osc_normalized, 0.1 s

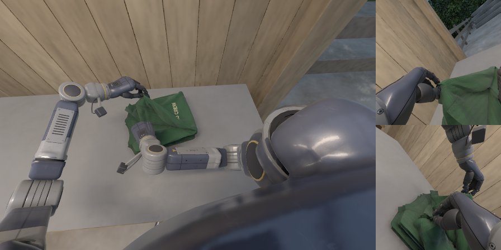R 438 5 139, 38 -6 -92, 92 11 38, 0, tips 15 42 124, 22 53 127, 2 48 126, -12 47 122, -28 49 109. L 570 -58 230, 9 -49 -87, -15 85 -50, 0, tips 16 -56 120, 20 -67 126, 5 -39 120, -13 -51 121, -27 -53 109. Base. Head -28 58. Camera 95 -32 687, 46 -25 -85, -47 -88 0

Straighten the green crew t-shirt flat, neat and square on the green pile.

[-0.010, -0.005, 0.005, 0.003, -0.009, 0.007, 1.00, 0.000, 0.000, 0.000, 0.000, 0.000, 0.000, 0.000, 0.000, 0.000, 0.000, 0.000, 0.000, 0.000, 0.000, 0.000, 0.000, 0.000, 0.000, 0.000, 0.000, 0.000, 1.00, 0.000, 0.000, 0.000, 0.000, 0.000, 0.000, 0.000, 0.000, 0.000, 0.000, 0.000, 0.000, 0.000, 0.000, 0.000, 0.000, 0.000, 0.000, 0.000, 0.000]
